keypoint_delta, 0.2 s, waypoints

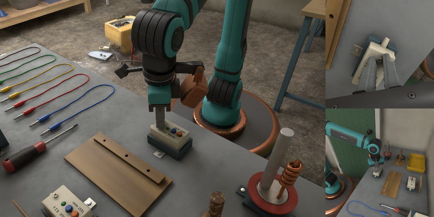R -12 427 467, 0 100 -1, -2 1 100, 13. Camera 497, -1 64 77, 100 1 0

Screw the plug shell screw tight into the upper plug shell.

R499500500518500506484500495
